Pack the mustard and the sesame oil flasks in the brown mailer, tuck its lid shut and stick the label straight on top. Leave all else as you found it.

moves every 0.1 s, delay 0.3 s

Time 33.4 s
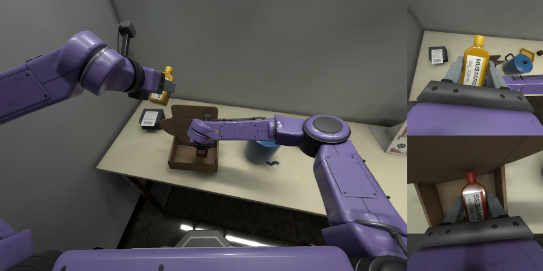C552 R500649352503593535600500492053e577576309 L472565350526564572594500467053e383550277

R500545499e492524498
R500540499
R500531499
R500523499
R500513499
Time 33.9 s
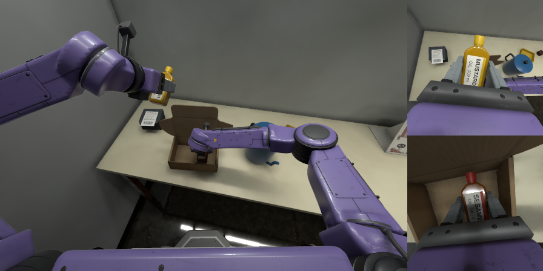C552 R501662352504593536600499491053e575584308 L472565350526564572594500467053e383550277

R500507499
hold
R500500500
hold
hold
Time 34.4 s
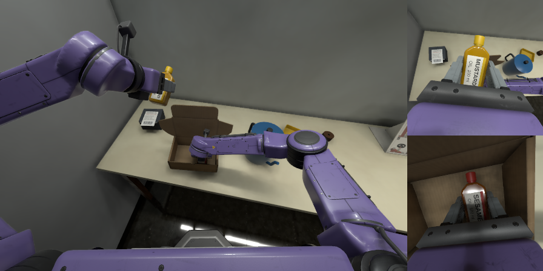C552 R500672351504593536600499492053e573589308 L472565350526564572594500467053e383550277

R500499500500500500517
hold
hold
hold
R501493500 L500507499499499500500
R500481500 L499521499496498500500
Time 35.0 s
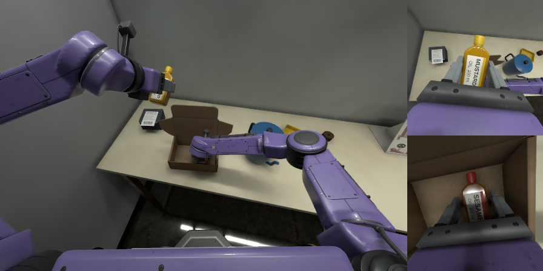C552 R500672351504593536600499492070e573589308 L472565350526564572594500467053e383550277

R500466500 L498540498493497501500
R500454500 L496557497489496502500
R501450500504498500500 L496569494486495503500
R502453500510494498500 L495575491484495503500
R503460499515489497500 L497577487483495504500
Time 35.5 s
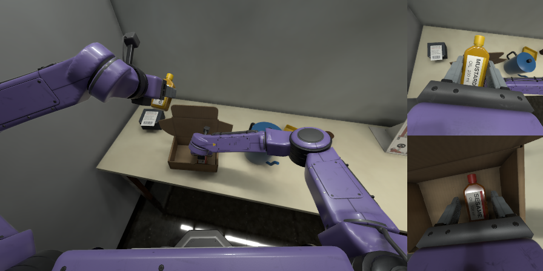C552 R500665352503593536600500492070e574587308 L471573350524568570595499469053e383551277

R506465499517486497500 L498577484483494504500
R508467497516483497500 L500576484483494504500
R511467495514481497500 L503576486484494504500e514521521
R514467494511479497500 L508574492486494504500
R516467493508478497500 L513573499488494504500
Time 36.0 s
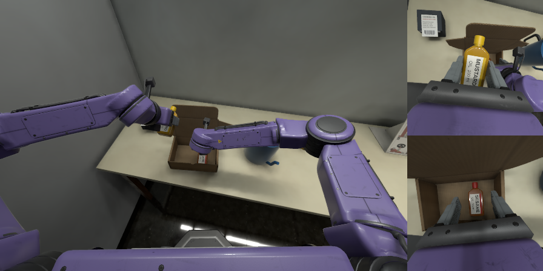C552 R501649351501587549600498501070e579575309 L470600346516581556597497475053e384557281

R519468494505477498500 L517570509490493503500
R520469494502476498500 L521567518492493502500
R521471496500476498500 L522559524495494502500
R521472498498476497500 L521547525497495501500
R521475501497476497500 L515532520
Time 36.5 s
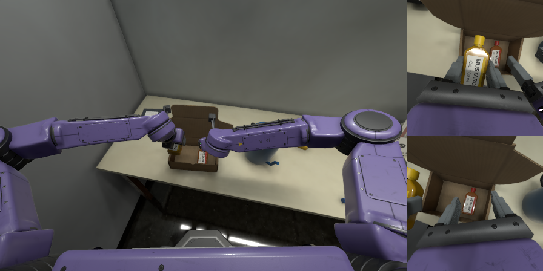C552 R508635349487579560594492532070e592567304 L474633345507592539599499486053e392565291

R520477503496476497500 L509516512
R520479505495476498500
R520481507494476498500
R521483510494476498500 L500499500500500500500
R520486513494476498500
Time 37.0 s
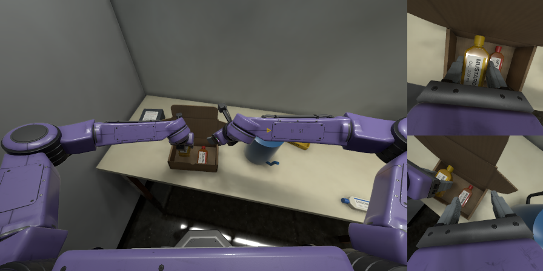C552 R516625349471582550578490561070e607562294 L480649352503593535600500491053e404573300

R520489515494476499500
R519493516494476499500
R519496517495476500500 L500499500
R519500519496475500500
R519504520497475502500
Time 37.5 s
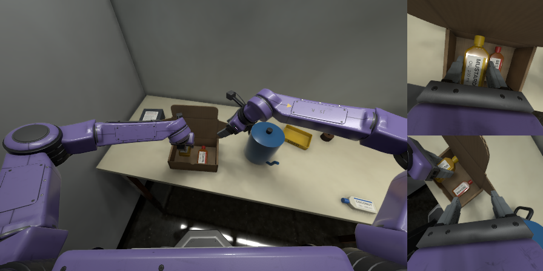C552 R524619354460586531554495584070e614561288 L480649353503593536600500491053e405574301

R518510521498475503500
R515513519500478504500
R513514516501481504500
R508511510501487503500
R505506506
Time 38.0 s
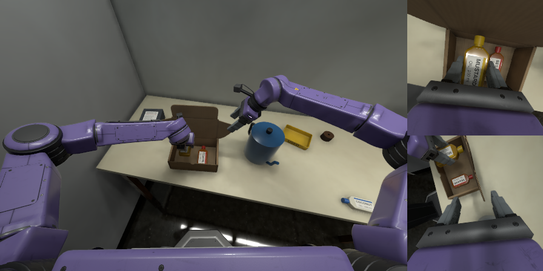C552 R532620361451587511523500597070e612563290 L480649353503593536600500491053e405574301

hold
R500500500501499500500
R500500500
hold
L500501500
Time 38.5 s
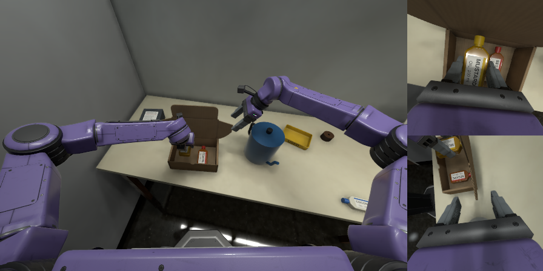C552 R535623365447585505509500600070e610567293 L480649353503593536600500491053e405574301

L500511500
L500523500
L500536500
L500544500
L500544500
L500540500
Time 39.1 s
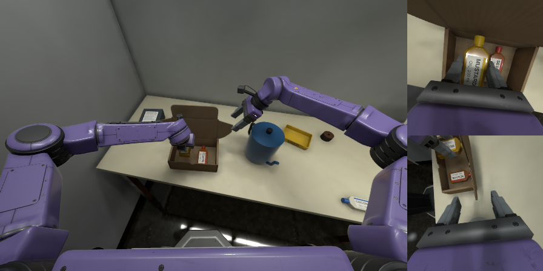C552 R535623365447585505509499600070e610567293 L480650353503593536600500491053e405575301

L500532499
L500524499
L500514499
hold
hold
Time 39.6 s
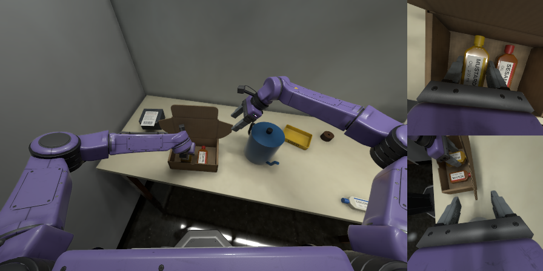C552 R535623365447585505509499600070e610567293 L481668353503593535600500491053e409583302

hold
hold
L500500500500500500517
hold
hold
hold
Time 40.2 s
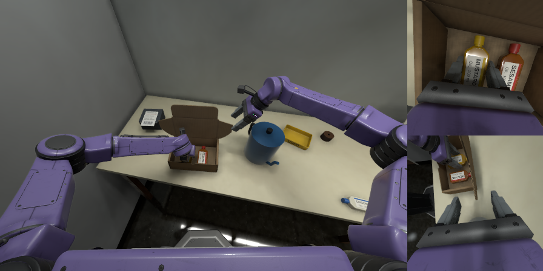C552 R535623365447585505509499600070e610567293 L481672353503593536600500491053e409585302

L500493500
L500480500
L500465500
L500452500501500500500
L499449500504502498500e484479494
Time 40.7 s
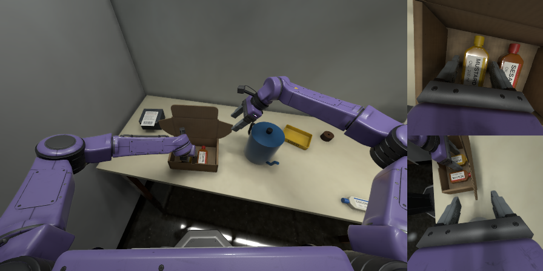C552 R535623365447585505509499600070e610567293 L481672353503593536600500491070e409585302

L499452500510504494500
L496457500514508491500
L493460499517511489500
L488460498517513489500
L484459497515516489500
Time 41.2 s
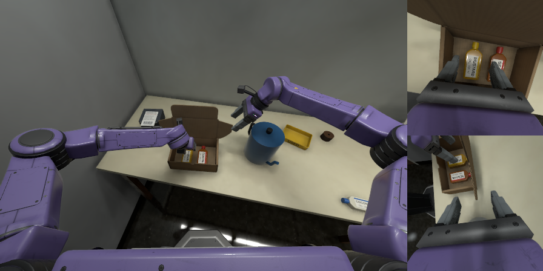C552 R535623365447585505509499600070e610567293 L480655353506592539599498490070e404578300

L479458497513519491500
L475458498510521492500
L472460501508522494500
L471462504506523495500
L470465508504524496500
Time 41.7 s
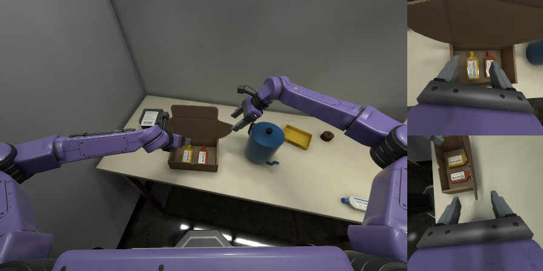C552 R535623365447585505509499600070e610567293 L475637352530578555593487467070e387575287

L470469511503525497500
L471473514503525498500
L472477516502525498500
L474482518502525499500
L475486520502526499500
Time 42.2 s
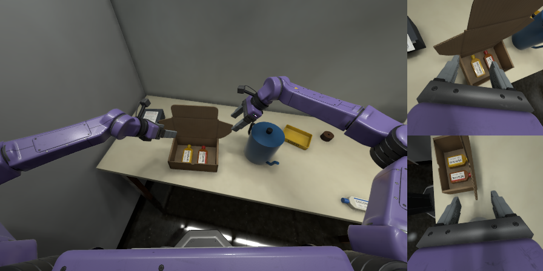C552 R535623365447585505509499600070e610567293 L464624354549573548579486441070e376571272

L477491520502526500500
L479495521503526500500
L481501521504525500500
L483506521504525499500
L485510520505525499500
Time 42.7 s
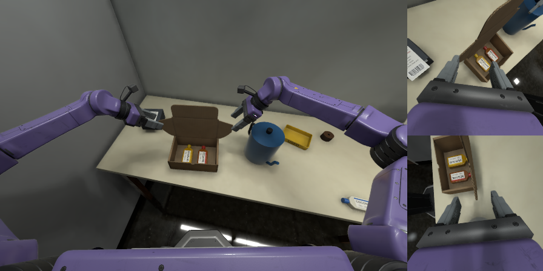C552 R535623365447585505509499600070e610567293 L452617362565571528551487415070e376570273

L487515518505525499500
L491520515506525498500
L494525511507524497500
L497526508507521496500
L499524504507518496500
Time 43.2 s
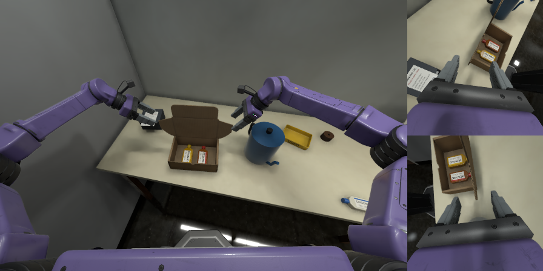C552 R535623365447585505509499600070e610567293 L446620370572569508519491402070e384572284

L500519502505512497500
L500511500503507499500
hold
L500501500501501500500
hold
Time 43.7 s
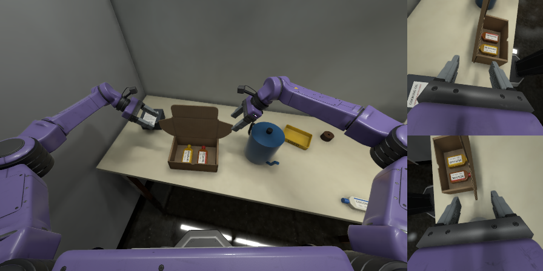C552 R535623365447585505509499600070e610567293 L445629373575566495494499400070e394578293

hold
R495508500499499500480 L506506500500500500480
R491516501 L513513499
R486525501 L521519498
R484528502 L524522498
R483528501 L525521498
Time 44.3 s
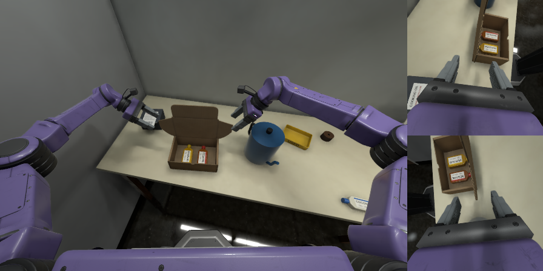C552 R534624365447585505508499600068e610567293 L445630373575565494491501400065e395579294

R485524501 L522518498
R489517500 L515512498
R494509500 L508506499
R498503500
hold
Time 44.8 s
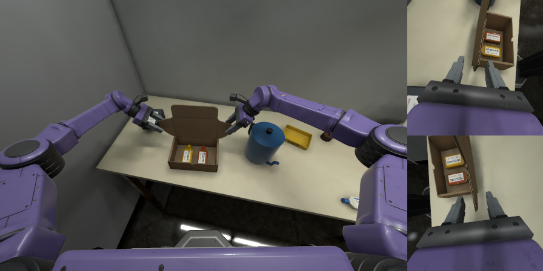C552 R529633365447585504508500600050e605571296 L453637372575566493491500400050e398582295

hold
R500500500500500500460 L500500500500500500460
R500500500500500500460 L500500500500500500460
R500500500500500500460 L500500500500500500465
R500500500500500500490
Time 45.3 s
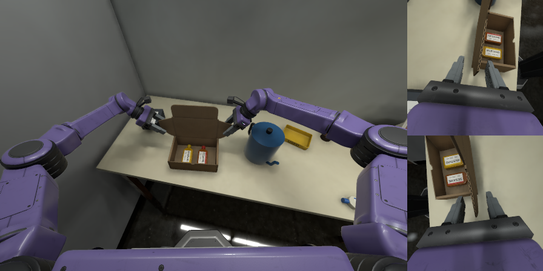C552 R527636366447585504508500600050e604572297 L456640372575565494491500400050e398583296

R500500499
R500500498500504500500 L500501498500496500500
R500500497500509501497 L500501497500491501500
R499500495500516500500 L500501494500484501500
R499500494500520500500 L500501492500480500500
R498500493500523500500 L501501491500477500500
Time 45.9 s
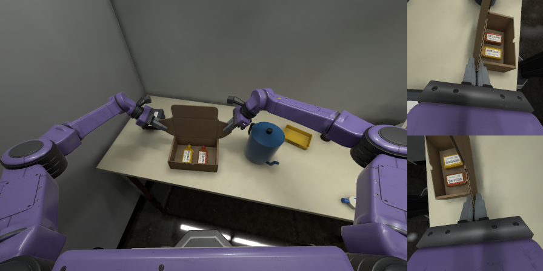C552 R527636366447585504509500600007e605572297 L456640372575565494492500400007e398583295

R497500493500524500500 L501501491500476500500
R497500493500525500500 L502501491500475500500
R496500493499525501500 L503501491499475500500
R496500494499525501500e504494496 L504502492499475500500
R495500494499525500500e502495498 L504502492499475500500
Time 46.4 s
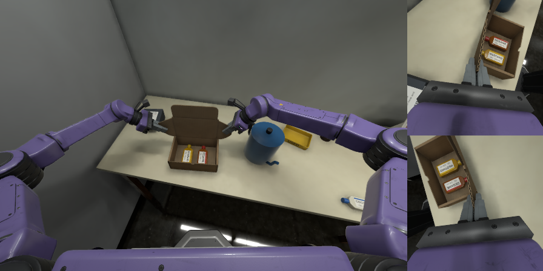C552 R527636364450585517531499595007e609570294 L456640370574566511514501401007e387582286

R495500494499525500500e498494501 L505502492500475500500
R494500495499525500500e496494503 L505502492500475500500
R494500495499525500500 L505502492500475500500e495486493
R493500496499525500500 L506502492499476500500e498488497
R493500496499525500500e492497507 L507502493499476500500e499494499
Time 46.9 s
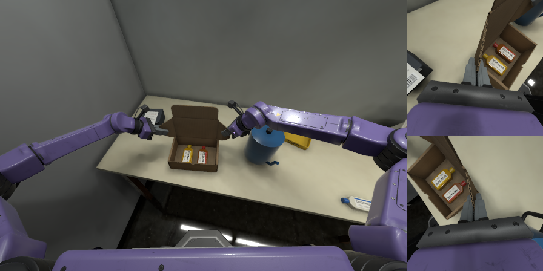C552 R525636361459585534564500577007e611568292 L457640366565566538550501414007e379579277

R493500497499525500500e486497511 L508502493499476500500
R493500497499525500500e484495512 L508502495500475500500
R492500497499525500500 L508502496500475500500
R492501497500524500500 L508503496502475499500
R492502496502523500500 L508504496504476499500
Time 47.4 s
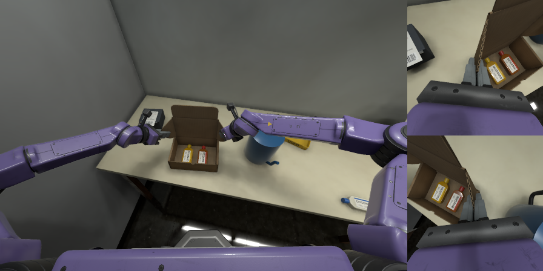C552 R523636359473584547586500551007e608566294 L459639363549566557576501435007e377575275

R492503494506522500500 L507505495507477498500
R492504492509521500500 L507506494510478498500
R491505491511521501500 L506507493512478497500
R492506491512520501500 L506508493513479496500
R493507490514516502500 L505509492515483496500
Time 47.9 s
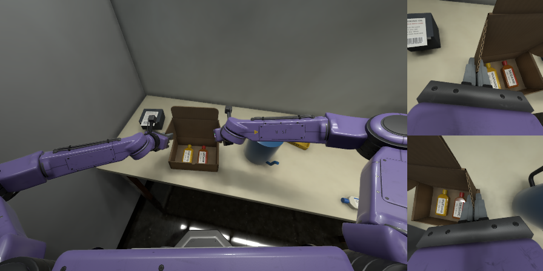C552 R520637357489582556598499520007e600564299 L462640361527563573593501464007e380580278

R495509490517512501500 L504510492518488496500
R496510489519507500500 L502512492521493496500
R497511488521503499500 L500513491522496497500
R497510489519501499500 L500512492520499498500
R498508491515500500500 L500510493516500499500
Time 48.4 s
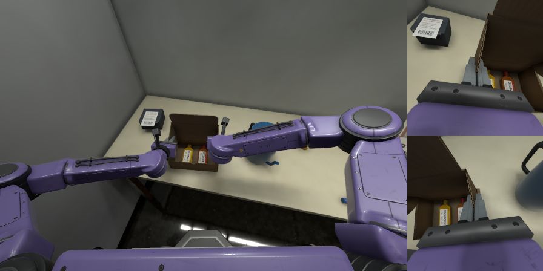C552 R517639353505569572600500494007e590565305 L464642358509546588599501489007e385589282

R499505494509500500500 L500507496510500499500
hold
hold
hold
hold
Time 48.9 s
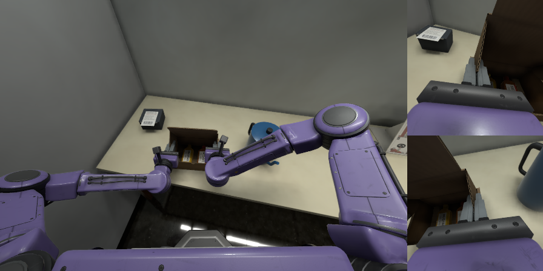C552 R517643350508550586600501491007e580566308 L465646355508523597600500492007e388597282

R499500500500500500540
R499500500500500500540
R500500500500500500540
hold
hold
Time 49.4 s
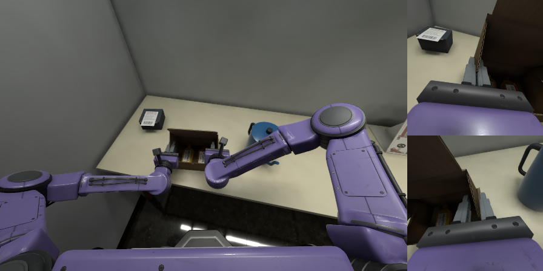C552 R517643349508548587600501491024e579566308 L465647355508521597600499492007e388597282

R500500500
R500499498
R499494488
R498487477
R497478465497499498500
R496470459495497495500
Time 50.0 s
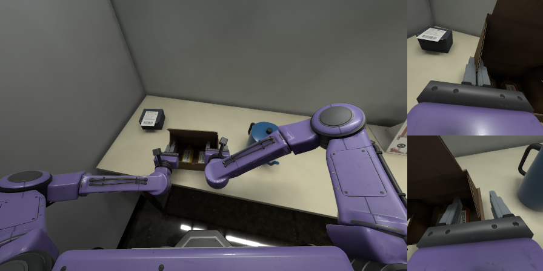C552 R517643349508548587600501491064e579566308 L465647355508521597600499492007e388597282

R496461464491493492500
R496454474489488490500
R496449487488483490500
R496448496489479491500
R496450503490477493500
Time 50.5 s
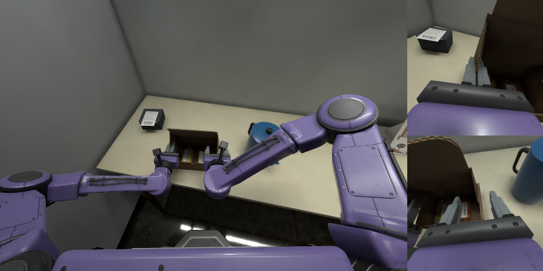C552 R515636338507551586600498493064e579558307 L465647355508521597600499492007e388597282

R496452507491476494500
R497456511491476496500
R497459513492476497500
R497464515493476498500
R497467515493475498500
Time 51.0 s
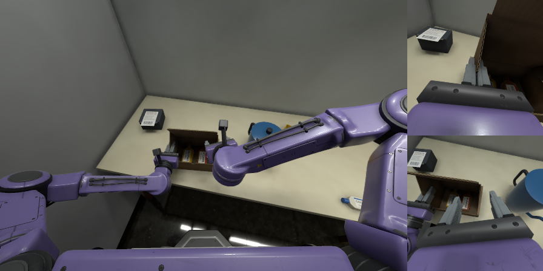C552 R514616334494563577597486519064e596549298 L465647355508521597600499492007e388597282

R496472516494475499500
R496476517494475500500
R495481518494475501500
R495486519494474501500
R494491519495474501500
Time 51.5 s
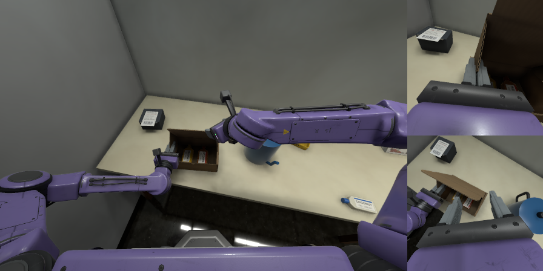C552 R512600340472573562583486555064e609549288 L465647355508521597600499492007e388597282

R493496519496474502500
R492503519496475502500
R490508520496475503500
R488515520496474503500
R487521520496474504500
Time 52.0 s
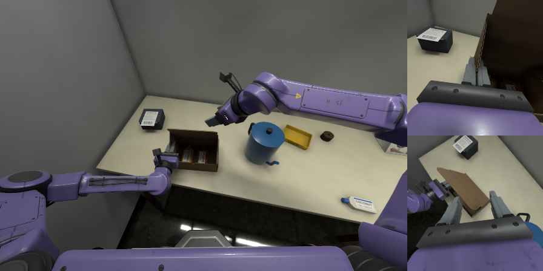C552 R510594347452577543559492581064e612553287 L465647355508521597600499492007e388597282

R485528520497474505500
R484534517497476505500
R485535505498481504500
R488534491499487503500
R492532480
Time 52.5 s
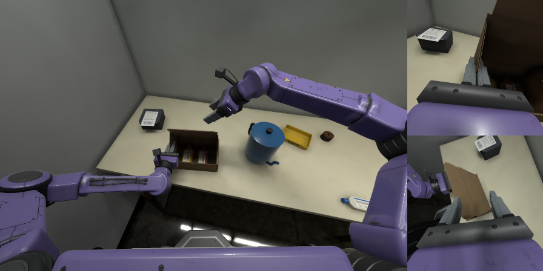C552 R506599354439577521530498595064e607561294 L465647354508521597600499492007e388597282

R496531475
R498532477500499500500
R498536480
R499539490
R500539499
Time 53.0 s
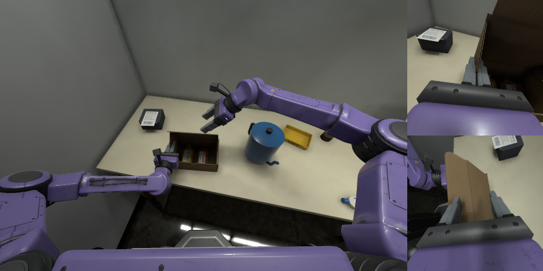C552 R501613353433574505509502600064e604569298 L465647355508521598600499492007e388598282

R501537508
R502533512
R502523511
R501514507
hold
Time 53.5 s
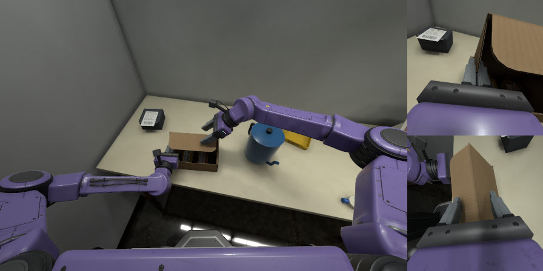C552 R501627349433574504509502600064e605574297 L465647355508520598600499492007e388598282

hold
hold
hold
R501502501501500499477
hold
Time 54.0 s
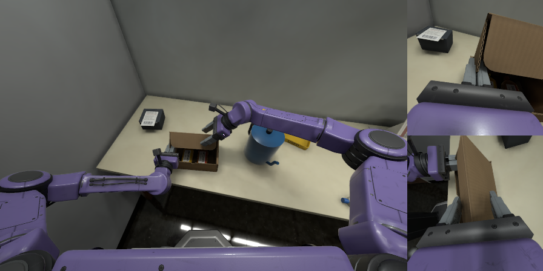C552 R501632352433574504509502600064e603577298 L465647355508521597600499492007e388598282

hold
R500501499500500500500
hold
hold
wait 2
L500500500500500500523
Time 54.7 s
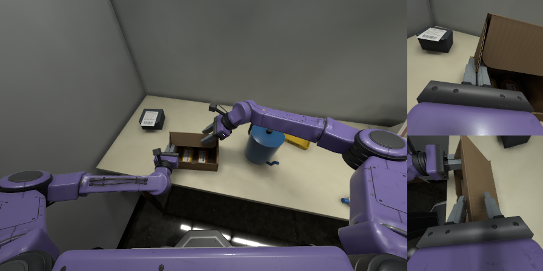C552 R501633352433574505509501600042e603577298 L465647355508521597600499492007e388597282

hold
hold
hold
L499499493e497503495
L498496480
L497493465501500501500
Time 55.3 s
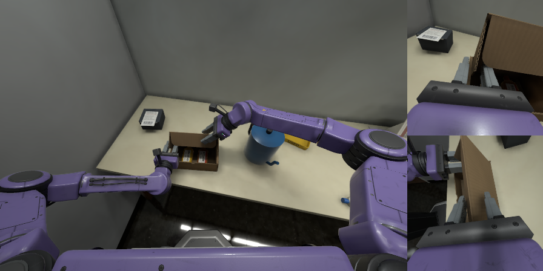C552 R501633352433574505509501600042e603577298 L465647355508521597600499492030e388597282

L496490453501502501500
L493492447502505504500
L489495448503511508500
R500502499501500499500 L481501451504515512500
R500504497504500499500 L474506454505516516500
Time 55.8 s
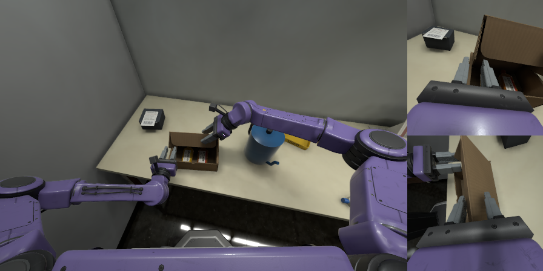C552 R501632352433574505509501600042e603577298 L464645344509521597600500491030e385598278

R499507493509500499500 L467511458505515518500
R499510490513500498500 L463513464504513521500
R499513488517500498500 L460514473504511522500
R499514487518500498500 L460513482503509523500
R500516487519500498500 L462511493503508524500
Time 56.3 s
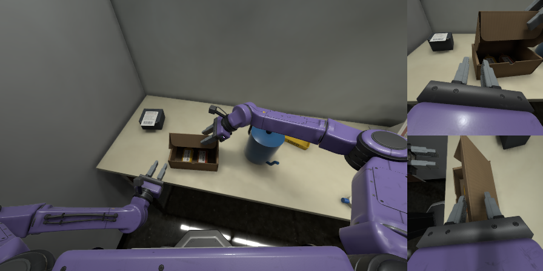C552 R501633351433574508509497600042e604576298 L456645326522518596595517475030e374591262

R499517487519500498500 L465509504503506524500
R499517488519499498500e508511493 L468507515504505525500
R499518488519499499500e508518492 L471505525504504525500
R499517490519499499500 L474502535504503525500
R499517491519500499500 L478500543503502525500
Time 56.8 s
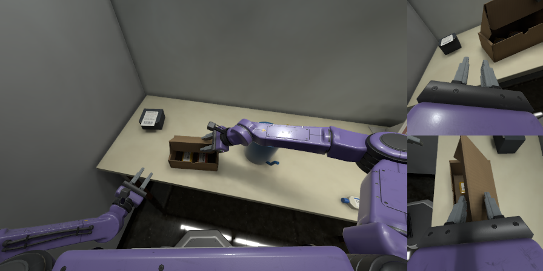C552 R501639346436571529509469595042e608575295 L439650320528522593579550464030e368582244

R499515493517500499500 L483498546503501523500
R499513494514500499500 L487498543502500519500
R499509496510500499500 L492498532502500513500
L496498519
R500502499
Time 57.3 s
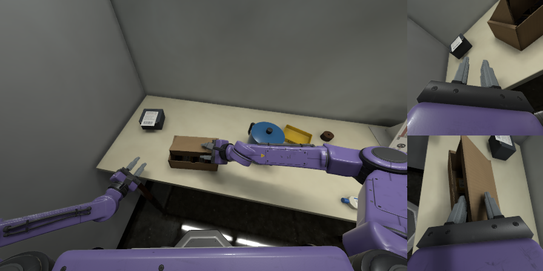C552 R500645342436563544507448585042e611585291 L431651333524526594558573465030e367581244

L499500502500500501500
L500500500
hold
R500500499499500500522 L500500502500500501500
R500499498496500501500 L498500512500500505500
R500498496491500501500 L496501525501500510500e504505515
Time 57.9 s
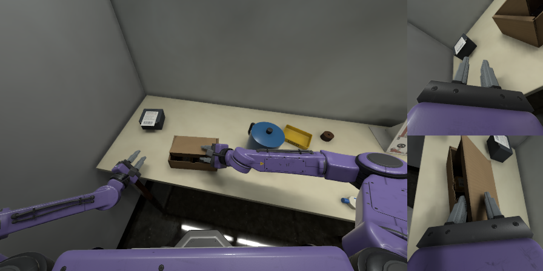C552 R500647341437560550507440580042e611589290 L429651341521527594549580466030e368581249

R499497494486500501500 L494502541502500516500e507508526
R499497491481500501500 L492503553502499520500
R499499491479500501500 L491502560503499523500
R499501492477500502500 L490502564503499524500
R499504494477500502500 L491502564503500524500
